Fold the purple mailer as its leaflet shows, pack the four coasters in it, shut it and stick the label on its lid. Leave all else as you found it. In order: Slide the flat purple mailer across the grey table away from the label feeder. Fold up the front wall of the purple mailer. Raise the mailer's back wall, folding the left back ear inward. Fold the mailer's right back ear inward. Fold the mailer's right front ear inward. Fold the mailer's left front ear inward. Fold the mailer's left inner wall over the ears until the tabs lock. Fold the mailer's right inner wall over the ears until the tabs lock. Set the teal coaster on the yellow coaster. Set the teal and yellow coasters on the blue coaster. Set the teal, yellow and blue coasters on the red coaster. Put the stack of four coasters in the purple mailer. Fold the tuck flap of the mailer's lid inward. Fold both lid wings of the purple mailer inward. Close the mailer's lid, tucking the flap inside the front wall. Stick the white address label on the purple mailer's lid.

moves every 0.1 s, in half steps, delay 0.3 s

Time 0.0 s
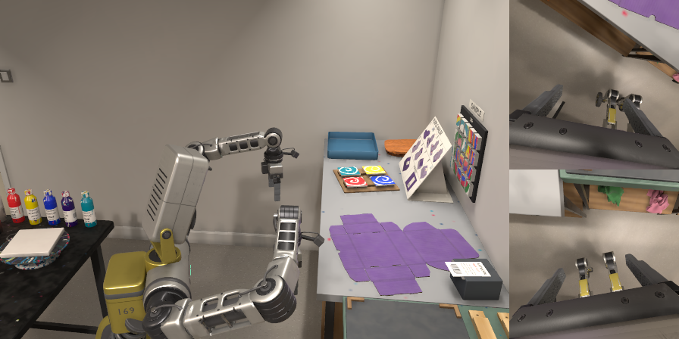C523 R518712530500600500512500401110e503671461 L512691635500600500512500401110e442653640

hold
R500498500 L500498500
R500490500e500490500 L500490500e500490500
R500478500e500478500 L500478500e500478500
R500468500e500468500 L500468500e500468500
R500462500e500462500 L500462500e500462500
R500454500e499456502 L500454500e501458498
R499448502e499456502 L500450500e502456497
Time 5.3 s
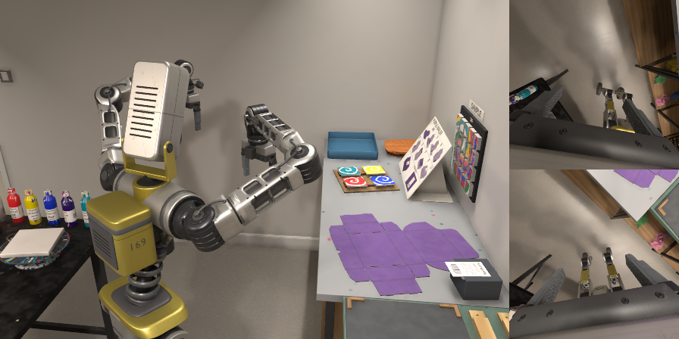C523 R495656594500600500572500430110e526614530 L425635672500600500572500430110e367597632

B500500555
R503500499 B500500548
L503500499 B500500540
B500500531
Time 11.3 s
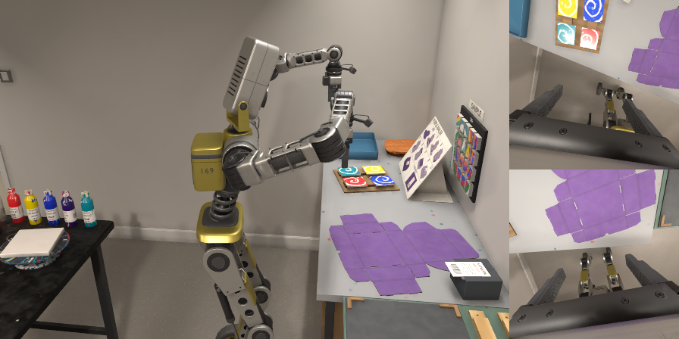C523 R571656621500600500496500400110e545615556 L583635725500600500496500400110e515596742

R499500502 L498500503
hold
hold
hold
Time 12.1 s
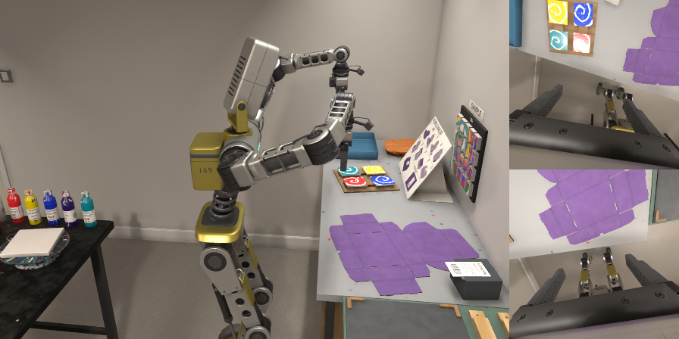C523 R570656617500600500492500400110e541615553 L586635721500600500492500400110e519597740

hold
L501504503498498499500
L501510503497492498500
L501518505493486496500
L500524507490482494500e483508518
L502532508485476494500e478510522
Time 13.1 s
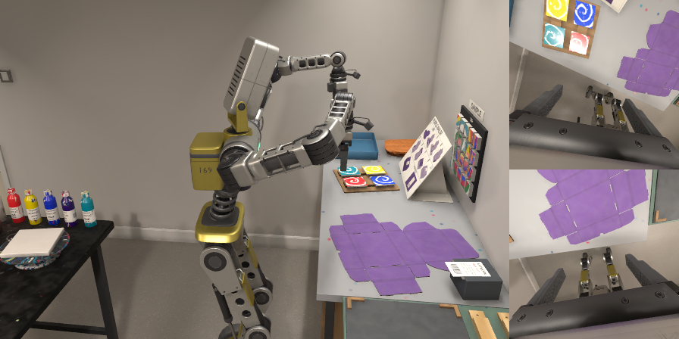C523 R570656617500600500492500400110e541615553 L587643723507599489512488401110e514600746

L498560496463454496500e464548541
L499560495459454499500e464556541
L498560496458456500500e465562540
L498560499461460503500e467572536
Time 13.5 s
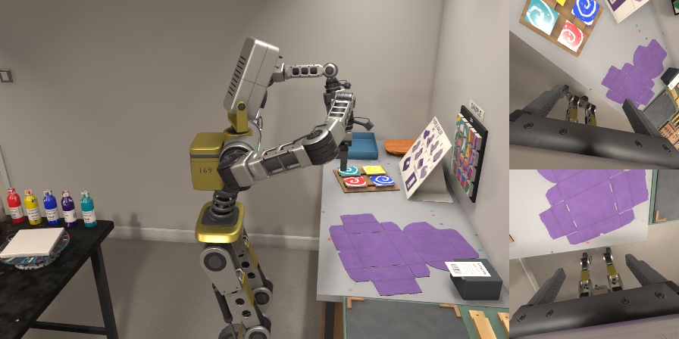C523 R570656617500600500492500400110e541615553 L587655723519593469541464416110e506609755

L501560505466466503500e472580532
L504560509471474501500e480582525
L508562510478482501500e491584518
L511566504484490504500e503584511
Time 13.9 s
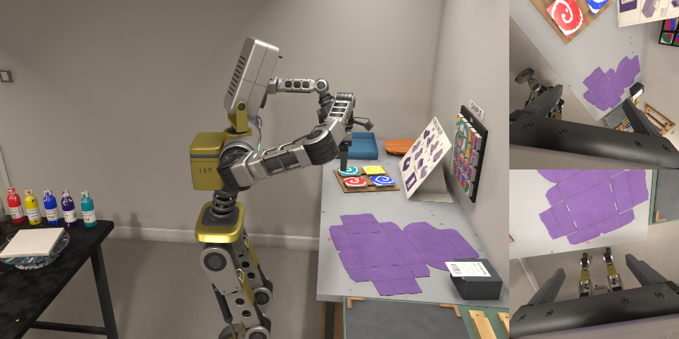C523 R570656617500600500492500400110e541615553 L587668722530581450563444447110e499624763

L515570495488496505500e513586505
L518572478491502504500e524584498
L522570459493508503500e537574489
L530564438496514502500e553570481
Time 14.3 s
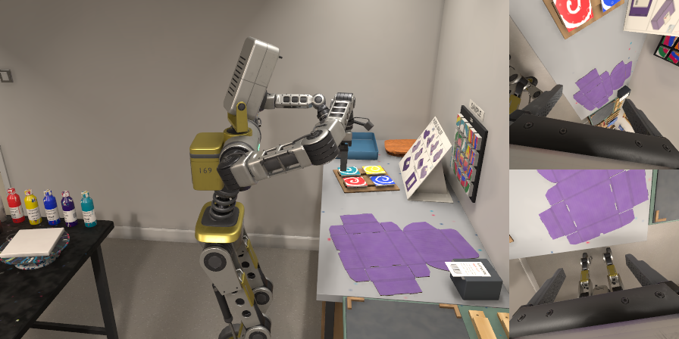C523 R570656617500600500492500400110e541615553 L589683723534574442569439461110e499643765

L532560423499518502500e562560474
L531550413502520501500e569552466
L529540404507524500500e575538461
L530532399511526497500e579520456
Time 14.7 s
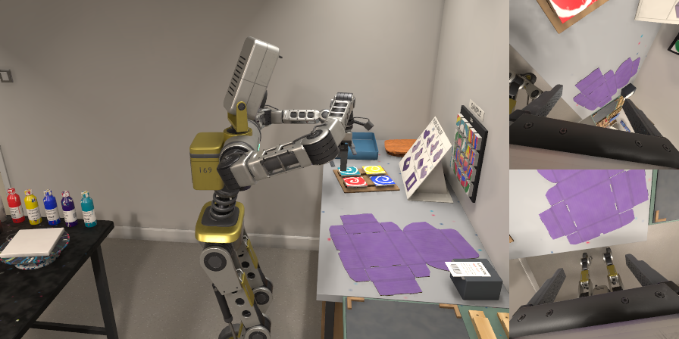C523 R570656617500600500492500400110e541615553 L595697711526573436566439457110e510659761

L531522397516528493500e580508452
L527512400520528491500e578500447
L525506408522528490500e575488445
L522500416526528488500e570476444
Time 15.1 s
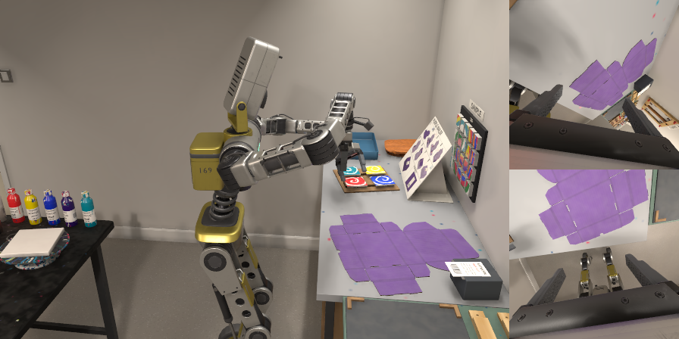C523 R570656617500600500492500400110e541615553 L602705688515577438555442440110e528664752

L522496424527528486500e566466444
L517494436529526487500e559460444
L514494450532524486500e552458445
L510496464532522489500e542456448
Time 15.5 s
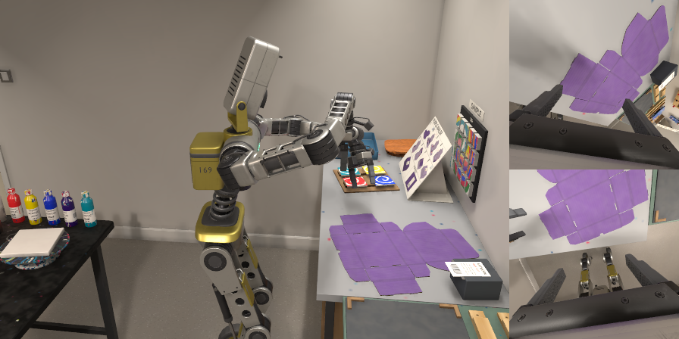C523 R570656617500600500492500400110e541615553 L607705669510587451534451420110e544660739

L504500481532518493500e535458453
L500504496532516498500e526460460
L497506505528512500500
L497504510525510501500e513474475
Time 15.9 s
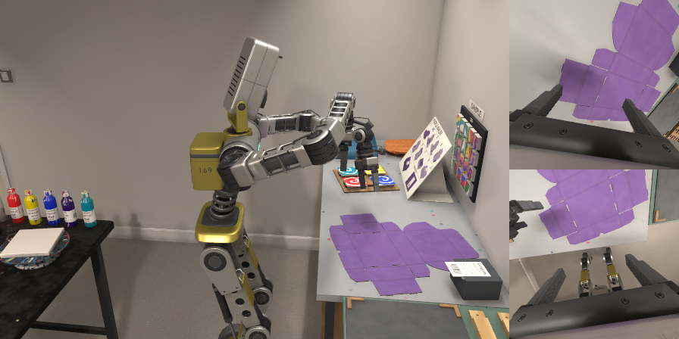C523 R570656617500600500492500400110e541615553 L609704661510596472516471406110e553650728

L496504514522508502500e511472478
Re500496500 L496504514520506502500e509476482
L497502512515504502500e507486484
L498500511511502502500e504486489
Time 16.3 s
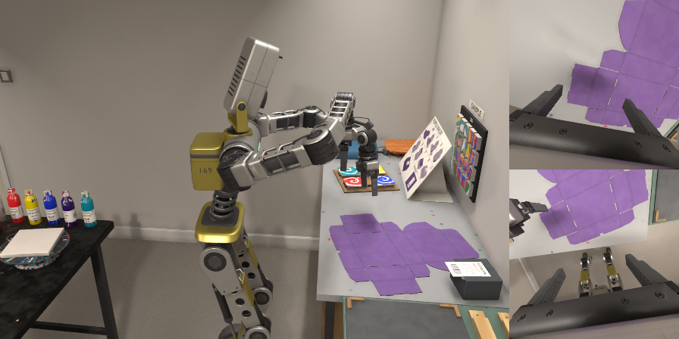C523 R570656617500600500492500400110e542614553 L609705663508599491509491401110e557644722

L499500506507502500500
hold
L499500502
hold
